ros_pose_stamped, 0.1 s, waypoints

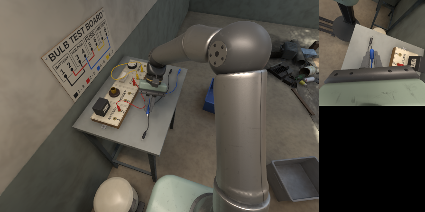R 356 339 941, -54 4 -84, -33 91 25, 11. Camera 2 172 1504, 55 18 -81, 31 -95 0
pose: {position: {x: 0.3559, y: 0.3387, z: 0.9415}, orientation: {x: 0.196, y: -0.939, z: -0.077, w: 0.271}}
gripper: {position: 0.0113}

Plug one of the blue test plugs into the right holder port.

pose: {position: {x: 0.3836, y: 0.3580, z: 0.9499}, orientation: {x: 0.281, y: -0.934, z: -0.107, w: 0.195}}
gripper: {position: 0.0002}
